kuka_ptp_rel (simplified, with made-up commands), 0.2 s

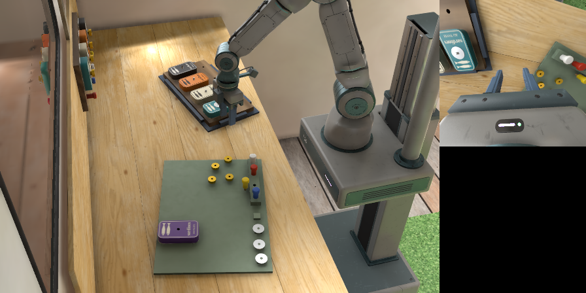R joints 18 14 -3 127 1 39 -37, 428 -130 108, 0 0 -100, -28 96 0, 44. Torso joints 488. Base. Camera 767 1180 1174, -17 -73 -66, -97 24 -1

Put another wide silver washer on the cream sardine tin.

PTP_REL {A1 -5.63, A2 -1.24, A3 1.75, A4 1.94, A5 -0.74, A6 -0.74, A7 7.90}
